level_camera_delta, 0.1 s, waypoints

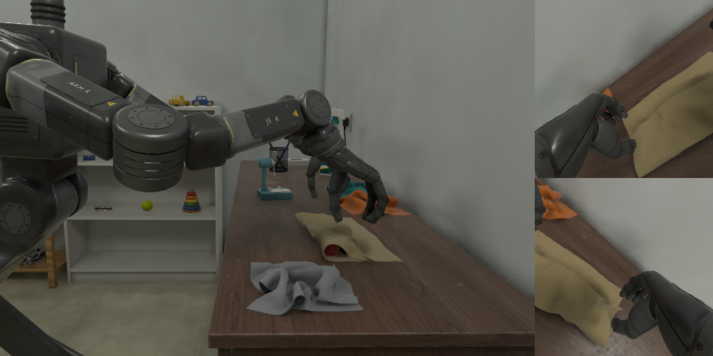R 171 222 810, 1 100 0, 99 -1 15, 42, tips 15 16 124, 21 72 125, 4 75 125, -12 75 122, -28 77 109. L 149 230 1045, 1 100 0, -100 1 -9, 43, tips 15 -18 124, 21 -75 125, 4 -76 125, -12 -75 122, -27 -78 109. Base. Camera 1108, 0 18 98, 100 -1 0

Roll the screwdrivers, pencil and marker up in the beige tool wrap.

R530505500501497495488t501507500i500498500m500499500r500500500l500500500 L525505505500497502497t500498500i500502500m500501500r500501500l500501500 B500500500
